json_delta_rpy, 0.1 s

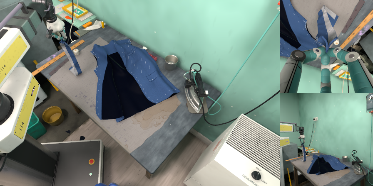R 174 572 1119, 3 18 -98, -72 69 10, 0, tips 0 -10 146, 5 6 145, -5 0 142. Camera 568 -354 1840, 5 56 -83, 100 -7 1

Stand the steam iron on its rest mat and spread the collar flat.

{"arm": {"position": {"x": 0.0, "y": 0.9, "z": -9.9}}}
